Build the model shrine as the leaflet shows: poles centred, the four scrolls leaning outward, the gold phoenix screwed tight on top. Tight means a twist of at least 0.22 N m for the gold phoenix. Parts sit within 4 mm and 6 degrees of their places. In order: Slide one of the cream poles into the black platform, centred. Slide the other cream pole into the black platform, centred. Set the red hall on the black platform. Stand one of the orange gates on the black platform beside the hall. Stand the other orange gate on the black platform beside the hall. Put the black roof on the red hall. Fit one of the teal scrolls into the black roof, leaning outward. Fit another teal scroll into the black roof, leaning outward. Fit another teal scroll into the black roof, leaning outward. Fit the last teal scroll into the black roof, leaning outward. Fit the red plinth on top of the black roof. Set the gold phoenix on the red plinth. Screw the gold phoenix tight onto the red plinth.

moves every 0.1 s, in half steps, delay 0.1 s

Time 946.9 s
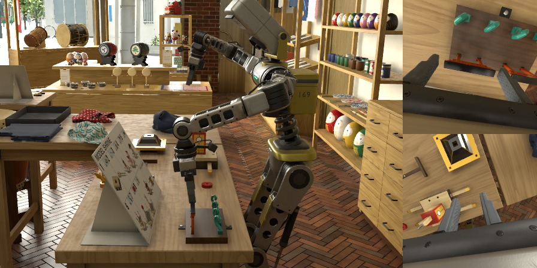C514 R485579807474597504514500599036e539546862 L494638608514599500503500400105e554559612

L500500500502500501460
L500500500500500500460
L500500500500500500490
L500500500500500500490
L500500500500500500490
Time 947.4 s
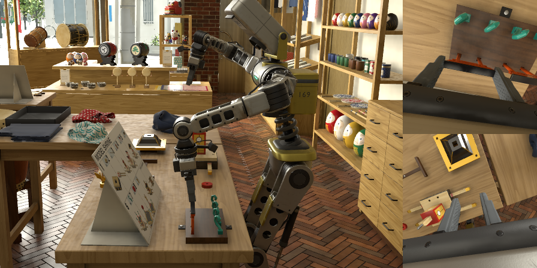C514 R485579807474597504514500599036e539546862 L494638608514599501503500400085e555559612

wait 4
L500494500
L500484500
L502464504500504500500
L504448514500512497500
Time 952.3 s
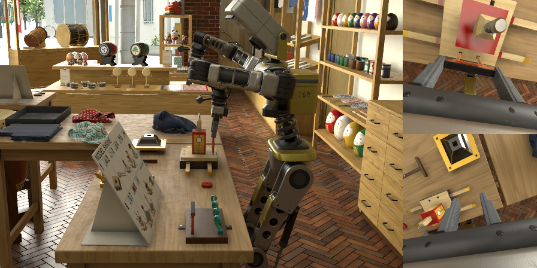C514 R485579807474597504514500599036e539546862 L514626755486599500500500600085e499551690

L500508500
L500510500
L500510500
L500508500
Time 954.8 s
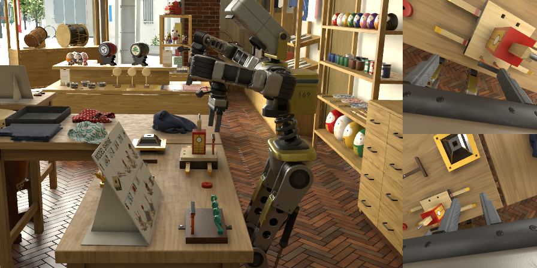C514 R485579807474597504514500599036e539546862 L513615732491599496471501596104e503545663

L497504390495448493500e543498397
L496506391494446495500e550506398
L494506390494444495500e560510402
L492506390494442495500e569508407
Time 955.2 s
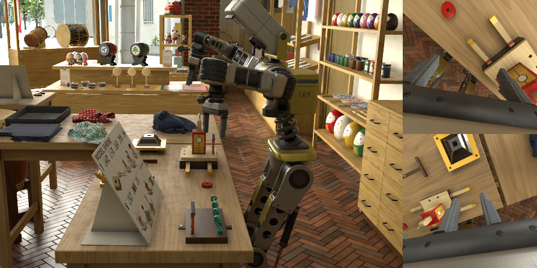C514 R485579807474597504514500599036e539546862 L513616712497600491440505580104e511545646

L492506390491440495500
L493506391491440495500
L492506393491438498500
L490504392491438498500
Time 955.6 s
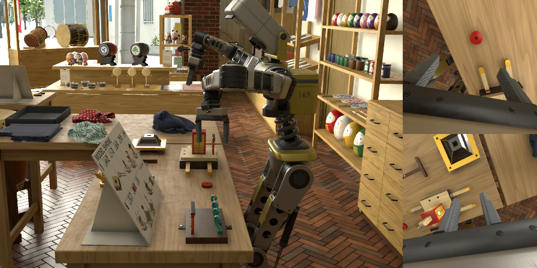C514 R485579807474597504514500599036e539546862 L511617685507599487410511541104e531549623

L487504392490438499500
L489506393492438501500
L489506393490436502500
L487506392490436502500
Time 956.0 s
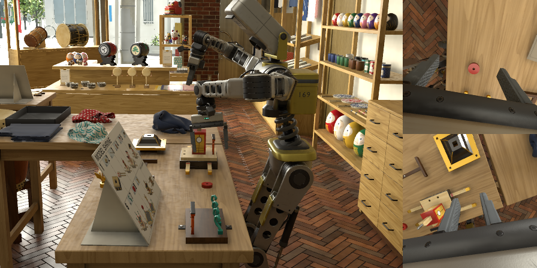C514 R485579807474597504514500599036e539546862 L509618665513598486401513501104e545553616

L486506393490438502500
L486508393492438503500
L486506393493438505500
L485506395493440505500
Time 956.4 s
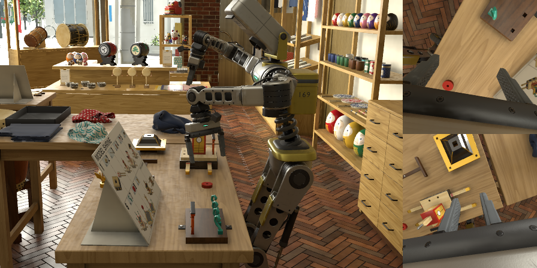C514 R485579807474597504514500599036e539546862 L506620642518598487411510455104e558558611

L483506396493442505500
L482508395492444506500
L479508395493444508500
L479508395496446507500
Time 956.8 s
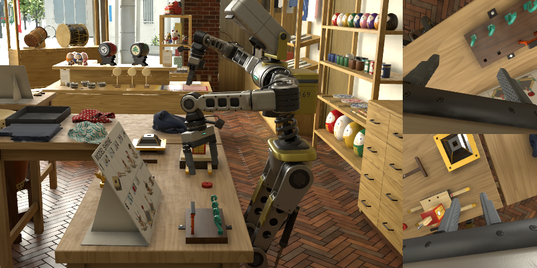C514 R485579807474597504514500599036e539546862 L503621619519598491439505421104e563560610

Re502500501 L478508397498448506500e482490503
L475510397496450507500e469486505
L472510400496454507500
L476514408498460506500
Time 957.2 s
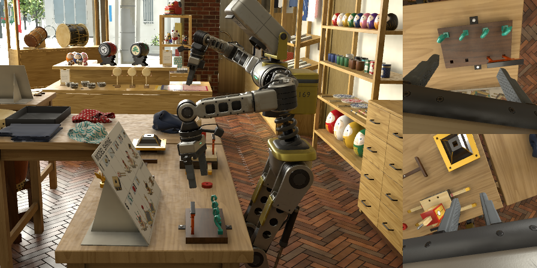C514 R485579807474597504514500599036e539546862 L499623597517598497475501403104e560558611

L478516418498466506500
L484518444499476504500
L489516470500486503500
L493510486499494502500
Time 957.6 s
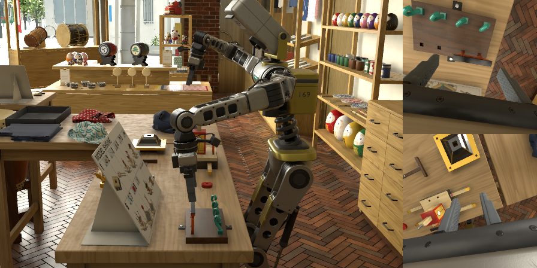C514 R485579807474597504514500599036e539546862 L495627579514599501502501400104e548559614

hold
hold
hold
L502514504
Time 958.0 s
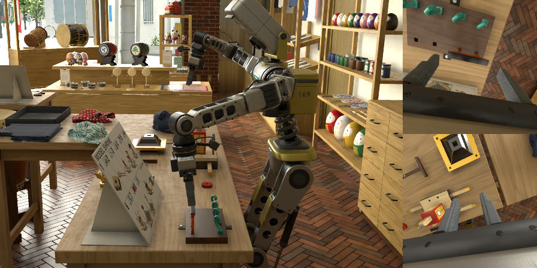C514 R485579807474597504514500599036e539546862 L494628578514599500504500400104e548559614

L502530507500502500500
L503540505
L503542503
L504534501
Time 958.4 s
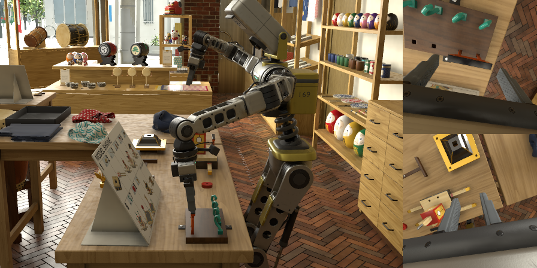C514 R485579807474597504514500599036e539546862 L495634579514599500503500400104e547561614

L503522500
hold
L500502500
hold
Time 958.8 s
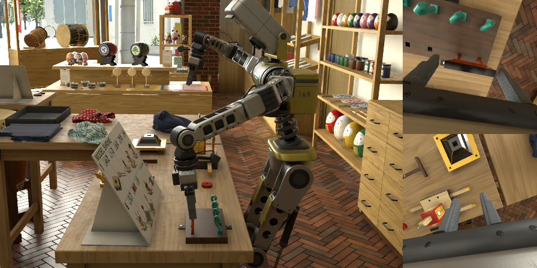C514 R485579807474597504514500599036e539546862 L495638579514599500503500400104e547562614

L500500500500500500460
L500500500500500500460
L500500500500500500460
L500500500500500500490
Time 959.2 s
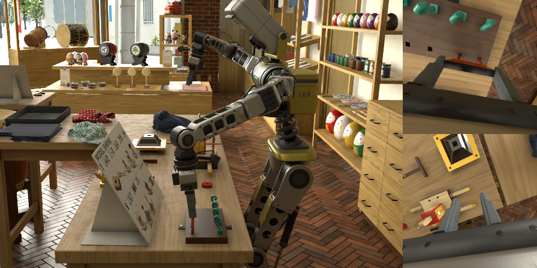C514 R485579807474597504514500599036e539546862 L495638579514599500503500400085e547562614

L500500500500500500490
L500500500500500500490
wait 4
L500494500
L502484501
L501466508
L498452524
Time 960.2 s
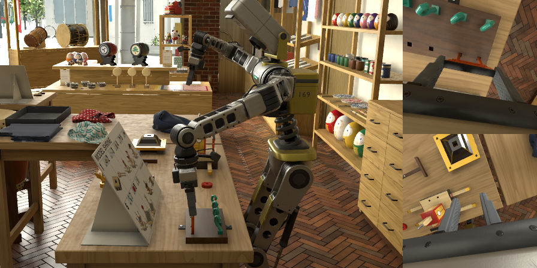C514 R485579807474597504514500599036e539546862 L496635579514599500503499400085e549561614

L493454560
L493464589501500498500
L491476606
L491482608
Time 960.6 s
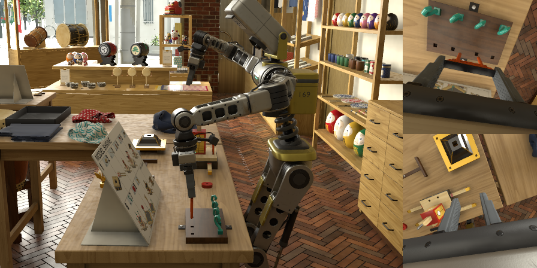C514 R486579807474597504514500599036e539546862 L494627593514599500503499400085e554559612

L492486611e504492501
L492490611e496490502
L490492610503502500500e486490504
L491492608
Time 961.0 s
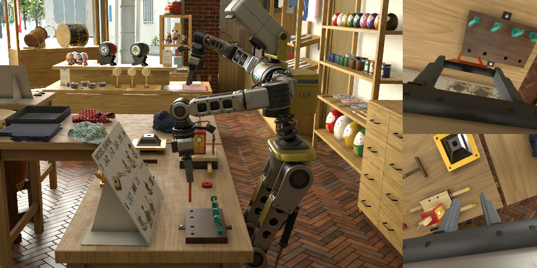C514 R485579807474597504514500599036e539546862 L492624620514599500502500400085e555557612

L490492610
L492492611
L492490611
L491490608
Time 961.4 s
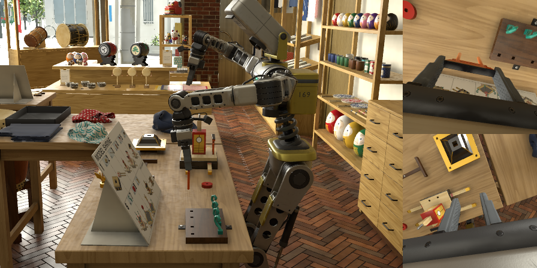C514 R485579807474597504514500599036e539546862 L490622640514599500502500400085e550556613

L491492608e444480526
L493492610e437478533
L493490610e436480538
L493490610500502500500e434484543
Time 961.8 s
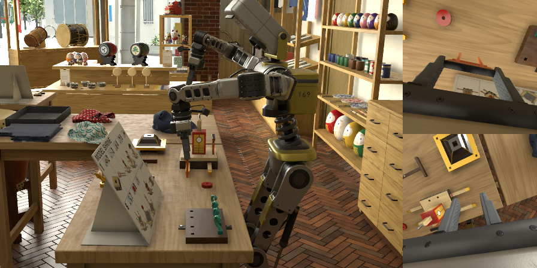C514 R485579807474597504514500599036e539546862 L489620664514599500502500400085e538552619

L491490608e433482551
L491492608
L491490608
L493490610
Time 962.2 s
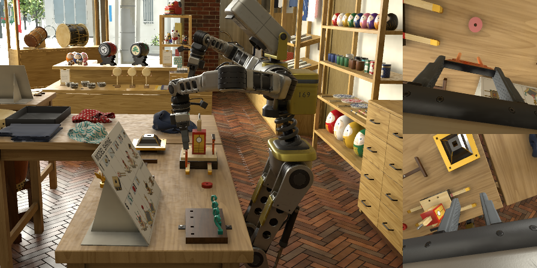C514 R485579807474597504514500599036e539546862 L487618687514599500501500400085e524548630

L493490610
L493492610
L494492608
L494490608502502501500e457490587
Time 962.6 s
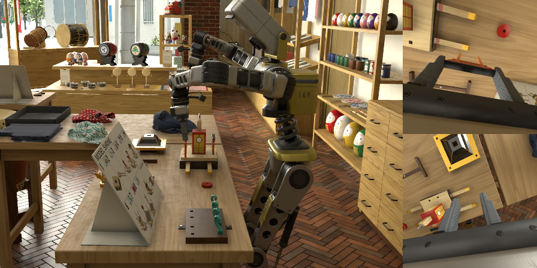C514 R485579807474597504514500599036e539546862 L486616714514599500501500400085e508547650

L494490608e463490592
L493492610
L493500610
L493508607
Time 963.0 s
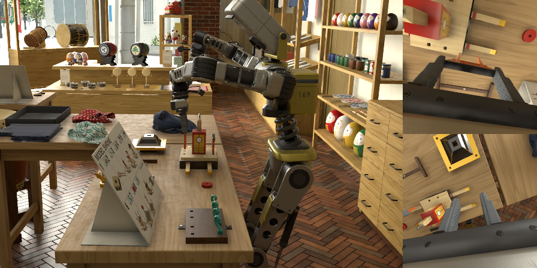C514 R486579807474597504514500599036e539546862 L484615735514599500500500400085e502546666

L495524595
L495538580
L497542550
L497534521
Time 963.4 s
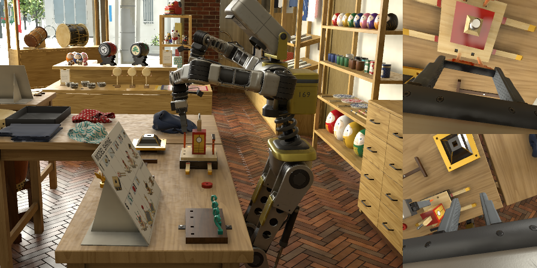C514 R485579807474597504514500599036e539546862 L483621754514599500500500400085e499550685

L499518504
L500506500
hold
hold
L500502500
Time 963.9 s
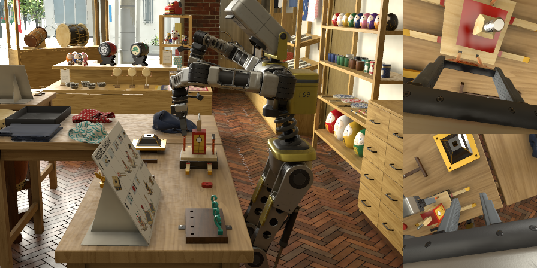C514 R485579807474597504514500599036e539546862 L483624755514599500500500400085e499553689

L500504500500502500500
L501508498
L501508498
L500508500
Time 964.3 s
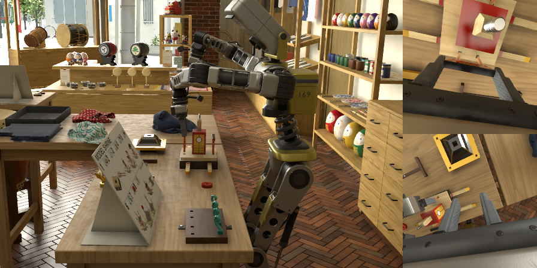C514 R485579807474597504514500599036e539546862 L483625755514599500500500400085e499554689

L500508500
L500508500
L500508500
L500508500
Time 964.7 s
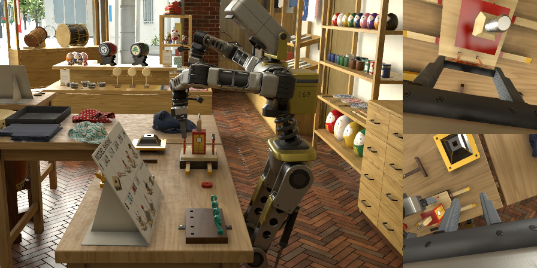C514 R485579807474597504514500599036e539546862 L483627755514599500500500400085e499555689

L500510500
L498510499
L498510499
L500508500
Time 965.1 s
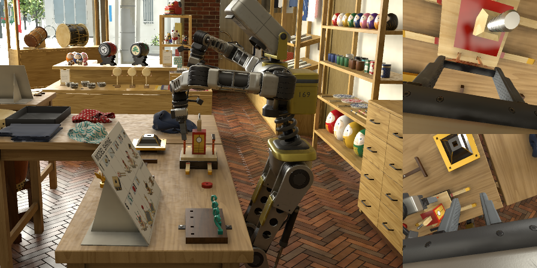C514 R485579807474597504514500599036e539546862 L483629755514599501500501400085e499556689

L500508500
L500508500
hold
hold
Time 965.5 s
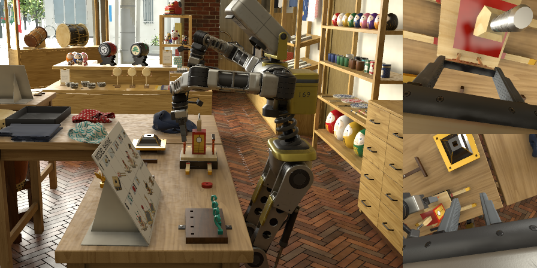C514 R485579807474597504514500599036e539546862 L483630755514599500500500400085e499557689

L500500500
hold
hold
hold
L500500500500500500519
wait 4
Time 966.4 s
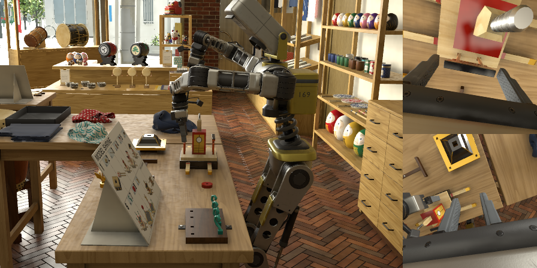C514 R485579807474597504514500599036e539546862 L483630755514599500500500400104e499557689

hold
L500490500
L496478502
L475466510513500500500
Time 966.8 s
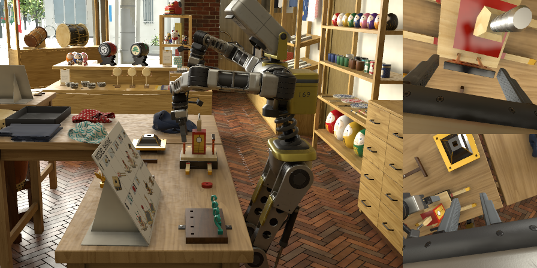C514 R485579807474597504514500599036e539546862 L483630755514599500500500400104e499556689

L454464523526498501500
L439480535543496502500
L435500545556494506460
L438510547563492506460
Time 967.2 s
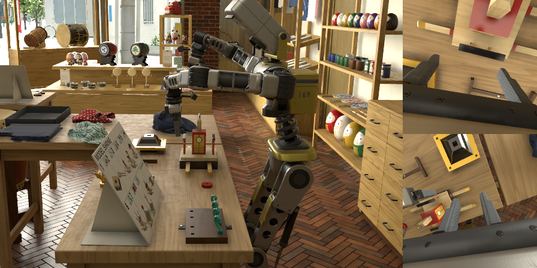C514 R485579807474597504514500599036e539546862 L473623761512596523501523403102e498560683

L444514550564492508460
L453518552566494509467
L459520554565494511500
L473526553560492510500
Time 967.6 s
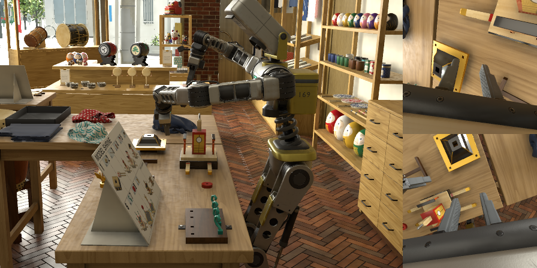C514 R485579807474597504514500599036e539546862 L463626770506579561503561420031e499573678

L488528551555492510500
L499522538540494508500
L503512524527496505500
L502504513
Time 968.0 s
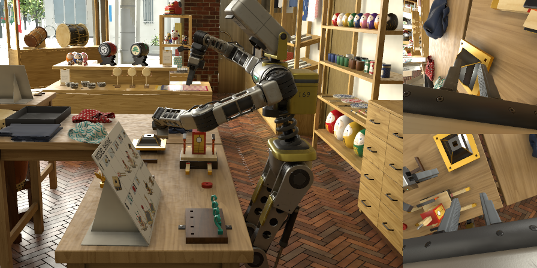C514 R485579807474597504514500599036e539546862 L459631781498549587501587451031e506594678

hold
hold
hold
B504500500
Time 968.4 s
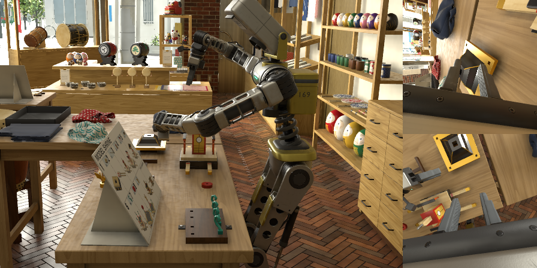C514 R485579807474597504514500599036e539546862 L460632782497546589501589454031e507595678

B517500500
B532500501
B541500501
B540500501
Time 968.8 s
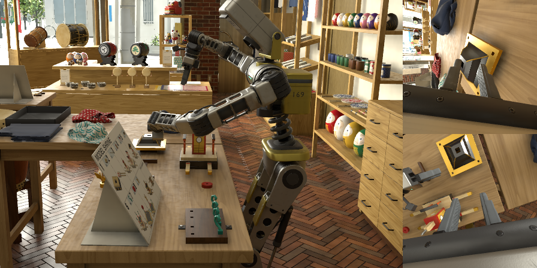C514 R474579806474597504514500599036e528546861 L448632781497546589501589454031e496595677

B529500501
L504498501502500501500 B512500500
hold
hold
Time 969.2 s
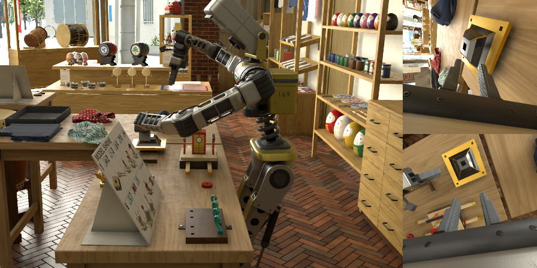C514 R466579806475597504514500599036e520546861 L441632781497546589501589454031e488596677

hold
hold
hold
hold
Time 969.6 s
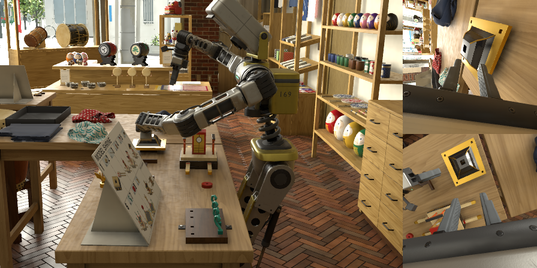C514 R467579806474597504514500599036e520546861 L441632781497546589501589455031e489596677

hold
L500502500
L498508499
L498518496
L497540497
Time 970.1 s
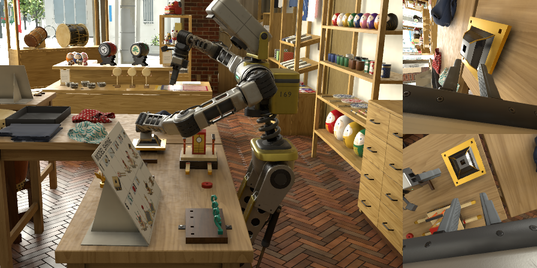C514 R467579806474597504514500599036e520546861 L441633781497546589501589454031e489596677

L494558500
L496552505
L499534504
L500516503500498500500
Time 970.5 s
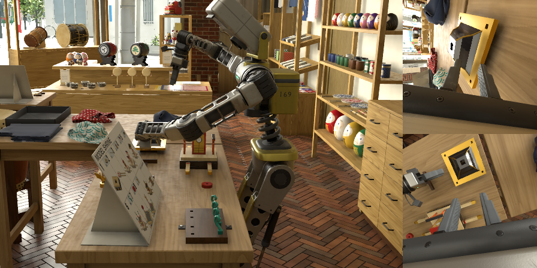C514 R467579806474597504514500599036e520546861 L440643781497545589501589455031e492601682

hold
hold
hold
L499506502
